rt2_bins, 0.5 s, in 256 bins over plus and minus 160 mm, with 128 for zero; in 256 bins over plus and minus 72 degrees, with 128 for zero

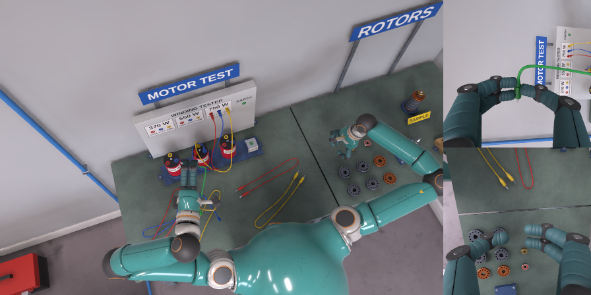R 398 -377 193, 10 20 -98, 100 0 10, 22, tips 0 -20 129, 12 19 130, -12 19 131. L 329 210 647, 94 -32 -9, -8 2 -100, 4, tips 0 12 130, 12 -7 130, -12 -9 131. Base. Camera -72 202 1548, 42 -9 -90, -30 -95 -5

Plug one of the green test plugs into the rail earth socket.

0 128 128 128 128 128 128 210 128 128 128 128 128 128 128 128 128 122 117 127 128 128 128 255 128 128 128 128 128 128 128 128 128 128 128 128
